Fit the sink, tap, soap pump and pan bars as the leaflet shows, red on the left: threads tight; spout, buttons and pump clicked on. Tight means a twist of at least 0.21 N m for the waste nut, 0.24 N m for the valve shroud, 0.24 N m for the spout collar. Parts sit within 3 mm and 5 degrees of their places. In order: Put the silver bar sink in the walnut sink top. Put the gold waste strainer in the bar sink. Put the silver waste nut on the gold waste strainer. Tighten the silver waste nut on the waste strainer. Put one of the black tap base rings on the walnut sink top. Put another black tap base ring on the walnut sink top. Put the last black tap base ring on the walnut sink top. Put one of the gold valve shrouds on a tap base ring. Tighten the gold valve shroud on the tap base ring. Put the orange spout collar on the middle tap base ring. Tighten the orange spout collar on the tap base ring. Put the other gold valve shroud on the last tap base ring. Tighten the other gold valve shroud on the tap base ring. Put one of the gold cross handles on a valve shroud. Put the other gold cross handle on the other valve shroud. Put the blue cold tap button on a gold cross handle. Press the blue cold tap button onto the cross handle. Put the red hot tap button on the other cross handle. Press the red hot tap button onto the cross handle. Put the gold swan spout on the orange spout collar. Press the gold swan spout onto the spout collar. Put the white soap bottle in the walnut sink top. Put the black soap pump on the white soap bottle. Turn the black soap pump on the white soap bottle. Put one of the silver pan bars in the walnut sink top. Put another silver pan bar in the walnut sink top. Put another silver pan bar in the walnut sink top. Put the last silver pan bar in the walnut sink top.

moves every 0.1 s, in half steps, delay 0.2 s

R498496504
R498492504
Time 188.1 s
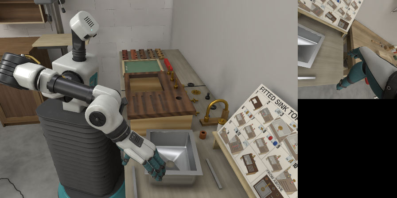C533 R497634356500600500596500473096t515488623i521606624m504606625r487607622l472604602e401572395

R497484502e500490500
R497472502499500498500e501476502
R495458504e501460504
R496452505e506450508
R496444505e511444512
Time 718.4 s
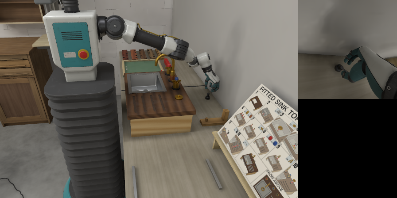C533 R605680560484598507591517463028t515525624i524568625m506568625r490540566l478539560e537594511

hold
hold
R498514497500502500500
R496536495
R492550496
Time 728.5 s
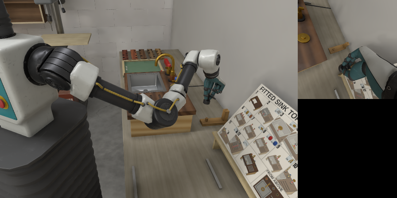C533 R569635462488598487567517572007t515533624i524553625m506556623r490543556l478542551e508611395

R422520619500424500500
R426520614502426499500i498493497m499492495
R434518598502436499500
R447518575503448500500
R470526543506466501500t503516495i497491497m499491496
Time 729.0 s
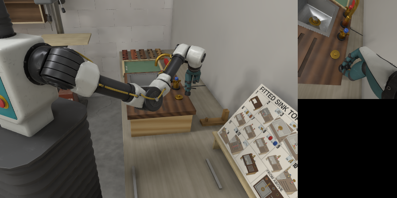C533 R553640489497598482517518597007t515533624i524553625m506556623r490543556l478542551e497612424

R486534518510482500500
R496526501508492501500
Rt502510497i498493497m501494497
hold
Rt501510497
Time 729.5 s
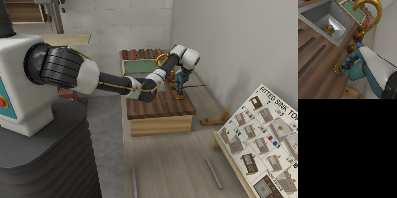C533 R544648503502599486484514598007t515533624i524554625m505555623r490543556l478542551e493610432

Rt501511497
R496496498
R496496498502502499500
R496496495510502500500
R496496495519502498500
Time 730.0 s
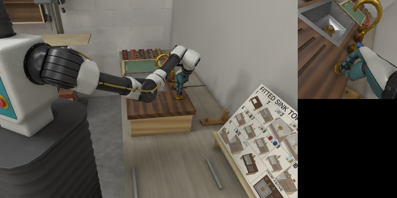C533 R544648503501599487483513598008t515532624i524554625m506556623r490543556l478542551e493610432

R496496495516500498500
R496496498507500500500
hold
hold
hold
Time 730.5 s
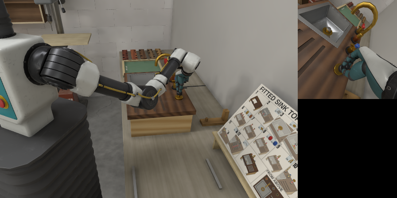C533 R544648503502600496484504599008t515532624i524554625m506556623r490543556l478542551e494614426

hold
R498496494
R500498493
Rt500511497i499494498
hold
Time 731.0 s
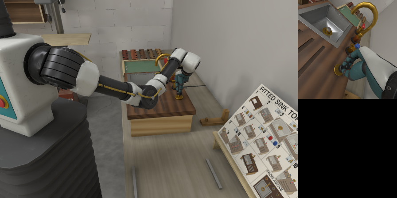C533 R544648503502600496484504599008t515532624i524554625m506556623r490543556l478542551e494614426

hold
hold
R494498499
R494500502
R494504502
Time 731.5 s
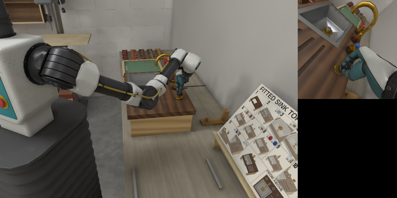C533 R544649502502600496484504599008t515532624i524553625m506556623r490543556l478542551e494614426

R496504501
R496506498
R496508498t501512497
R496494498t501514496i498493498m499493496
hold
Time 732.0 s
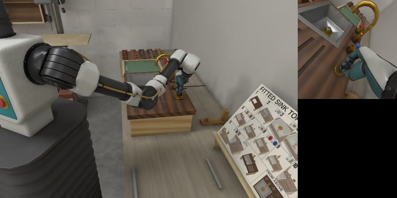C533 R544650503502600496484504599007t515532624i524553625m506556623r490543556l478542551e494614426

hold
Ri498493497
hold
hold
R499498498503500500500t502511497i498495498m500494497
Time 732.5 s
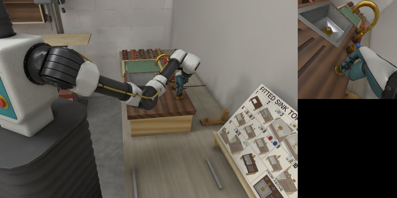C533 R544650503502600496484504599007t514532624i524553626m505556623r490543556l478542551e494614426

R500500497
R499500496501500502500
Ri498494498
R499498498t501512497
Rt501511497
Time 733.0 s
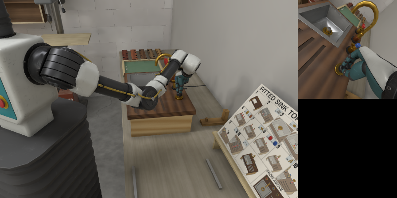C533 R544650502501600497484503599007t515532624i524553625m505556623r490543556l478542551e494614425

R500496500
R498494501
R497494502
R494496502
R493496500
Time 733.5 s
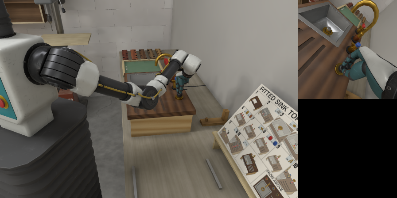C533 R544650502501600497484503599007t515532624i524554626m505556623r490543556l478542551e494614426

R493496498
R494496495
R495496494
R498496494
R502496496
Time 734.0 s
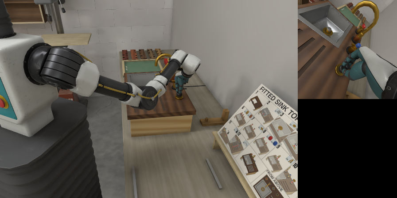C533 R544650503501600497484503599007t514532624i524554626m505556623r490543556l478542551e494615425

hold
R503496500
R500496503
R498496504
R495496504
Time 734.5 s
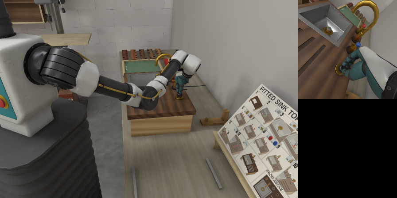C533 R544650502501600497484503599007t515532624i524554626m505556623r490543556l478542551e495614425

R494496502
R492496499
R490496497
R494496495
R495496494
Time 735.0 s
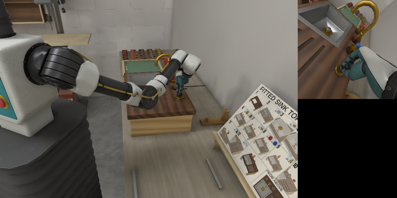C533 R544650503501600497484503599007t514532624i524553626m505556623r490543556l478542551e494614426

R499496496
R502496499
hold
hold
hold
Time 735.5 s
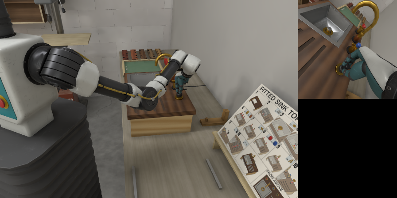C533 R544650502501600497484503599007t514532624i524553626m505556623r490543556l478542551e494615425

hold
R497500500
R497504500i498493497
R497506500
R497506500
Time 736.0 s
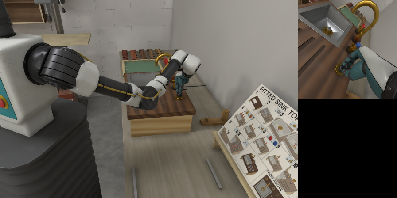C533 R544651502501600497484503599007t514532624i524553626m505556623r490543556l478542551e494614425

hold
R497496500t501512497i498493497
Rt501513496i498492497m500494497
hold
hold
